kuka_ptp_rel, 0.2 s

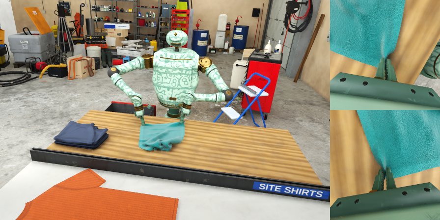R joints 83 50 -117 110 87 -52 -21, 384 -194 836, 2 26 -96, 98 16 7, 8. L joints 50 41 -83 125 71 -90 30, 319 93 857, 11 -24 -96, -98 -20 -6, 4. Torso joints 374. Base. Camera 2019 206 1697, -91 -13 -40, -16 99 3

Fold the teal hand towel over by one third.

R: PTP_REL {A1 -0.09, A2 0.14, A3 0.03, A4 -0.09, A5 0.07, A6 0.23, A7 -0.36}
R: GRIP(3.3)
L: GRIP(2.4)
